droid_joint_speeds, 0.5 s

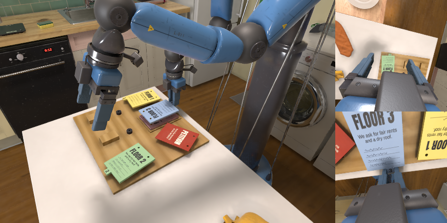R joints -14 -16 108 0 -93 13, 330 -153 60, 0 0 -100, 2 -100 0, 20. L joints -15 40 75 0 -92 15, 710 47 304, 38 -10 -92, -2 -99 10, 94. Torso joints 800. Base. Camera 789 473 612, -44 -65 -62, -82 57 -1

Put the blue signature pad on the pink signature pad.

[0.00, 0.01, -0.07, 0.00, 0.07, 0.00, 1.00, 0.00, 0.00, 0.00, 0.00, 0.00, 0.00, 0.00, 0.000, 0.000, 0.000, 0.000]
